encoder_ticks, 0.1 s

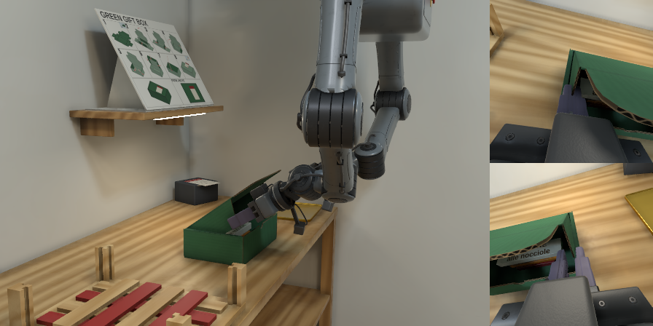R joints -5 26 -84 93 72 -25 27, 290 -103 921, 85 1 -52, -1 -100 -3, 16. L joints -4 27 -81 91 68 -26 30, 311 120 907, 85 0 -53, 2 -100 2, 2. Torso joints 656. Base. Camera -170 1205 1241, 38 -91 -16, -92 -39 1
1993,2343,1097,3110,2870,1766,2358,16,2005,2356,1129,3087,2819,1754,2394,2,656,0,0,2048

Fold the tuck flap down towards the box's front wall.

1941,2417,1144,3189,2849,1796,2347,16,2005,2355,1129,3087,2821,1757,2395,0,655,0,0,2048
